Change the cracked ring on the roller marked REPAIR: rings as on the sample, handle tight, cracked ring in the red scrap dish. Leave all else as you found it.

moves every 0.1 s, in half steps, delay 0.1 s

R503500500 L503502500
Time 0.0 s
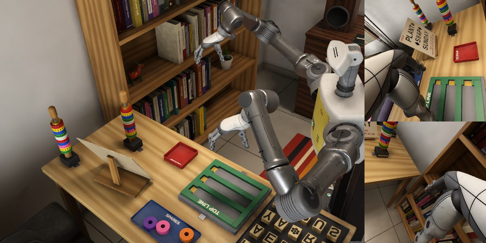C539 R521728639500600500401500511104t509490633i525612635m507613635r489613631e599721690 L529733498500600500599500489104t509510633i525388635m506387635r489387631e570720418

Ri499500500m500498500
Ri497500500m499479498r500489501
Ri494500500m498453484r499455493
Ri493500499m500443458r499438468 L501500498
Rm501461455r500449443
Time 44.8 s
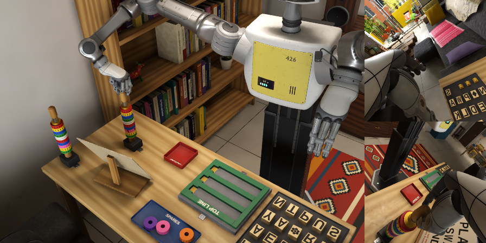C539 R424721573500600499597500476012t515531634i517570635m507547571r489545563e461643631 L579664426500600500556500583104t509510633i525388635m506387635r489387631e672650427

R506502499503390500500t501516495
R507500501502390501500t501516495r500501499
R507500501502390501500t501516496
R507500501503390503500t501516496i501486496e483490458
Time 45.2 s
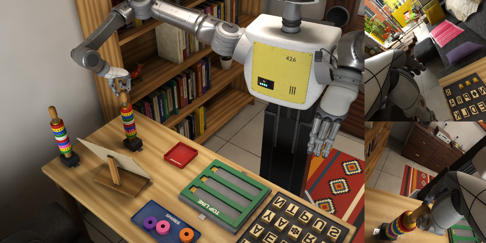C539 R424721573500600499584500555013t515530634i517570635m507548568r489546561e455643621 L579664426501600500556500583104t509510633i525388635m506387635r489387631e673650427

R506500499503390503500t501517496
R506500499502390501500t502517496
R507500501502390501500t501517495
R506500502502390501500t501516495
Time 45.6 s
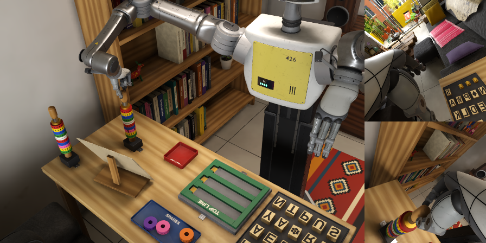C539 R424721573500600499527500596013t515530634i516570635m507548568r489546560e456641621 L579664426501600500556500583104t509510633i525388635m506387635r489387631e673650427

R507502503502390501500t501516495
R507500503499390502500t501516495
R507500503499390502500t501516496e543516565
R507500503499388502500t501516496e555524575
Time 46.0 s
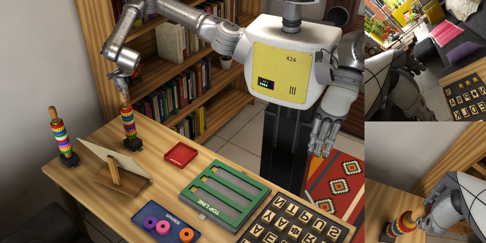C539 R424721572501600500448500586013t515530634i516570635m507548568r489546560e463641633 L579664426501600500556499583104t509510633i525388635m506387635r489387631e673650427

R507500503499388502500t501517495e565528578
R506500505499394502500t501516495e567524569
R506500505499414502500t501516495e551516546
R505500504497440500500t501516496e530506527
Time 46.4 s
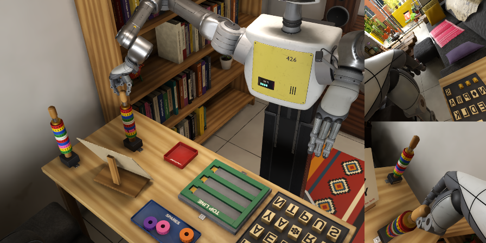C539 R424721572501600501402501520013t515531634i516570635m507548568r489546560e479648652 L579664426500600500556500583104t509510633i525388635m506387635r489387631e672650427

R503500505497470500500t501515496i503484495
R503500505496490502500t501515496
Rt501516496
Rt501516495
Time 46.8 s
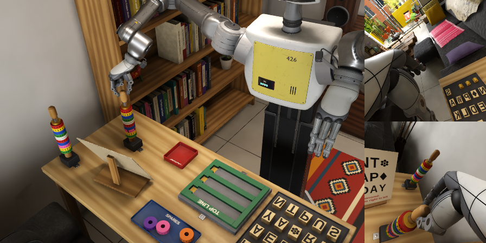C539 R424721572500600501401500483013t515531634i517570635m507548568r489546560e486650657 L579664426500600500556500583104t509510633i525388635m506387635r489387631e672650427

R503500503500500500500t501516495i501485495
Rt501516496
Rt502516496
Rt501516496
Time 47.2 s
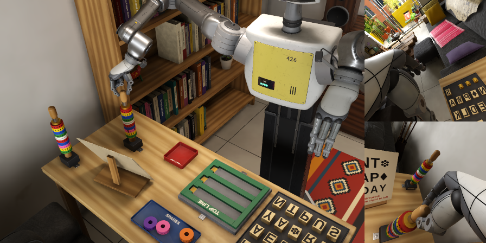C539 R424721572500600501401500483013t515530634i517570635m507548568r489546560e486650657 L579664426500600500556500583104t509510633i525388635m506387635r489387631e672650427

Rt501514496i502487496
R505500504499502502500t501506499i501495499
R505500504499508502500t500499500i500501500
R503500505498538499500
R503502505498576499500t500499500e420474431
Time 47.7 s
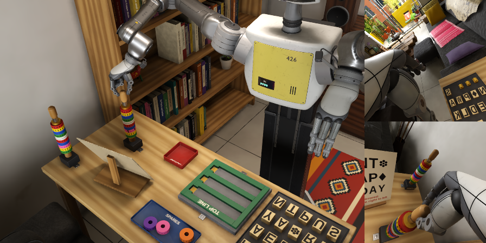C539 R424721573500600500401500489015t515529634i516572635m507548568r489546560e485650657 L579664426500600500556500583104t509510633i525388635m506387635r489387631e672650427

R503500500500600500500t500499500i500500499
R503500497502610501500t500498500i500502500
R504500498502612501500t499495500i500505500m500499502r500499502
R506500499502612501500t499495500m500499506r500499506
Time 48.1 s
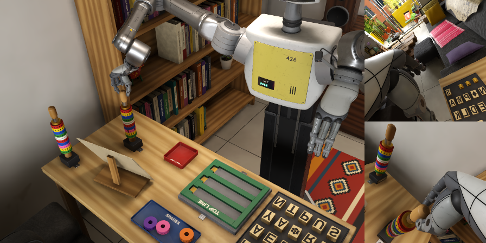C539 R424721573501600499413501550017t515527634i516573635m507548568r489546560e471644643 L579664426500600500556500583104t509510633i525388635m506387635r489387631e672650427

R506500499503612500500t500497500m499500506r500497507
R504500501501612498500m499500507r500498507
R504502501500612500500t500501500m500500506r500499505e454494414
R504502501500612500500m500499504
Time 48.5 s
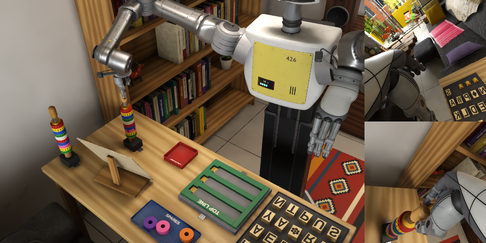C539 R424720573500600500478501598023t514523634i516577635m507547575r489543568e458641626 L579664426500600500556500583104t509510633i525388635m506387635r489387631e672650427

R504500501500612500500m500500502
R506502502500612500500m500500501r500500501
R506502502500612500500
R503500503500612500500
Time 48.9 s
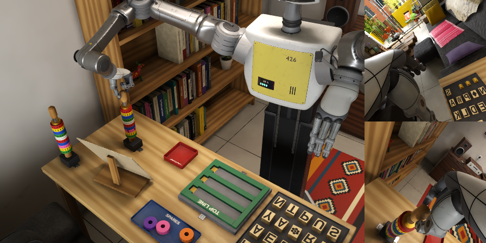C539 R424720573500600500566500575022t514524634i516577635m507547579r489543571e455642619 L579664426500600500556500583104t509510633i525388635m506387635r489387631e672650427

R503500503500612500500
R506502502499612502500
R505502504499614502500
R505500504497614500500
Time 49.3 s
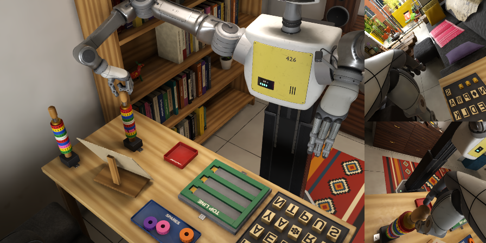C539 R424721573500600501600500502022t514524634i516577635m507547580r489543571e457643625 L579664426500600500556500583104t509510633i525388635m506387635r489387631e673650427

R503500503497612500500
R504500501499612502500e540506555
R504500501499614502500
R504500501496614502500
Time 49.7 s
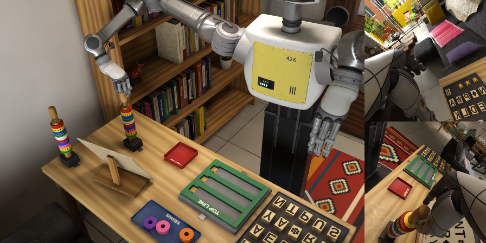C539 R424721572500600501569501428022t514524634i516577635m507547580r489543571e467643639 L579664426500600500556500583104t509510633i525388635m506387635r489387631e673650427

R505500504497614500500
R506500502499612502500e553488540
R504500501499604502500
R503498500497594503500
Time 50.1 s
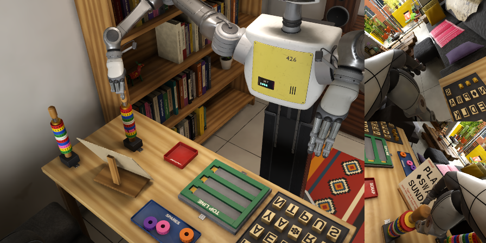C539 R424721573501600501494502400022t514524634i516577635m507547580r489543571e483643653 L579664427500600500556500583104t509510633i525388635m506387635r489387631e672650427

R503498500497560503500
R504498501497524503500
hold
R503502503
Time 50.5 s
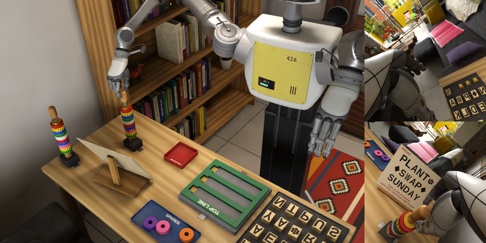C539 R424720572500600500459500409022t514524634i516577635m507547580r489543571e490636655 L579664426500600500556500583104t509510633i525388635m506387635r489387631e672650427

Rt500501500i500501500
R504500501500498500500t501504500i500497500
R504500501500496500500t501505500i500493500
R504500501500496500500i500491500
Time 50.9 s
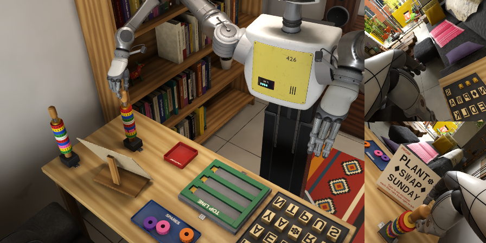C539 R424721573500600500459500409020t514525634i516577635m507547580r489543571e490636655 L579664426500600500556500583104t509510633i525388635m506387635r489387631e672650427

R503500503500496500500t501504500i500497500
R503500503500496500500i500501500
R504500501500494500500t500503499i501495499e472514487
R504500501500484500500t500509498i501488497m500500498r500500497e468524489
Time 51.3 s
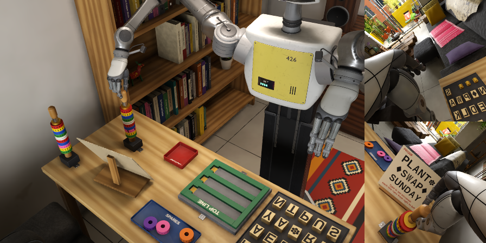C539 R424721573500600500463500407014t515529634i516573635m507547580r489543571e489637655 L579664426500600500556500583104t509510633i525388635m506387635r489387631e672650427

R502500501500468500500t501515496i502482495m500500496
R503500503500440500500t501515496r500500497
R503500503500410500500t501516495i503483495m500500497r500500497
R503500503500394500500t501516496m500500497r500500497
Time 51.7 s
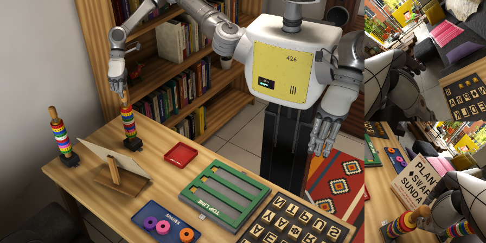C539 R424721573500600500496500400012t515531634i516571635m507547576r489543568e486642655 L579664426500600500556500583104t509510633i525388635m506387635r489387631e672650427

R504500501500390500500t501515496m500500497r500500497
R504500501500390500500t501515496m500500497r500501497
R504500501503390500500t501515496m500500497r500501497
R506500499503390500500t501515496m500500497r500501497
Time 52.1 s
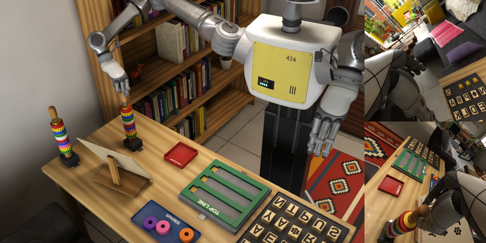C539 R424721573500600499570500429012t515531634i517571635m507547572r489544564e471643643 L579664426500600500556500583104t509510633i525388635m506387635r489387631e672650427

R506500499503390500500t501515496m500500497r500501498
R504500501503390500500t501516495m500501498r500501498
R504500501503390500500t501516495r500501499
R506500499503390500500t501516495m500501499r500501499e457498419
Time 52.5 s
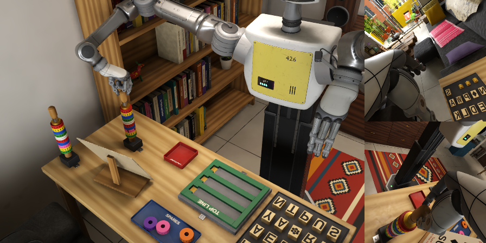C539 R424720573500600499600500503012t515530634i517570635m507548569r489545561e459643628 L579664426500600500556500583104t509510633i525388635m506387635r489387631e673650427

R507500501503390500500t501516495m500501499
R504498501503390503500t501517496i502485496
R506500499503390503500t501517496
R506500499502390501500t501517495
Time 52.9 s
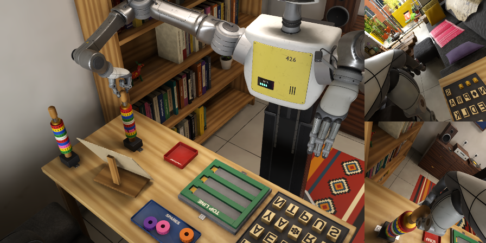C539 R424720573500600499566501575013t515530634i517570635m507549568r489546560e455642620 L579664426501600500556500583104t509510633i525388635m506387635r489387631e673650427

R506500502502390501500t501517495
R506500502502392501500t501517495
R507500501502390501500t501517495i502485495
R507500501502390501500t502517495
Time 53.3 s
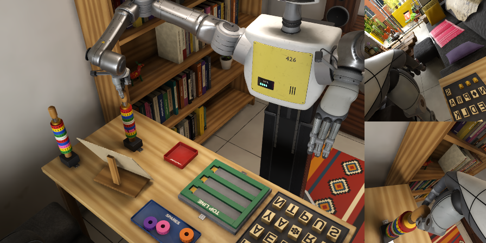C539 R424720573501600500491500600013t515530634i517570635m507549568r489546560e457641623 L579664426501600500556500583104t509510633i525388635m506387635r489387631e673650427

R506500502499390502500t501517495
R506500502499390502500t501517495e540516563
R506500502499390502500t501516496
R506500502499390502500t501517495
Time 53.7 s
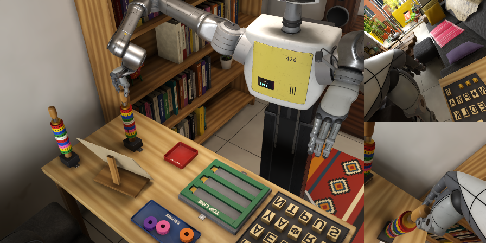C539 R424720572501600500421500561013t515530634i517570635m507549568r489546560e466643637 L579664426500600500556500583104t509510633i525388635m506387635r489387631e673650427

R506500502499392502500t501516496e568526572
R506500502499408502500t501516496
R504500501496434502500t501516496
R503496500496464502500t501516495
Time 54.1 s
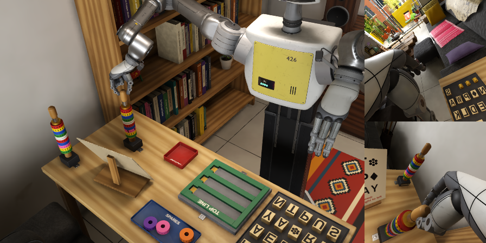C539 R424720573500600502400500494013t515530634i517570635m507549568r489546560e482649654 L580663427500600500556500583104t509510633i525388635m506387635r489387631e672650427

R504494501497486500500t501516495
R504494501t501516495
Rt501516496
Rt501516496
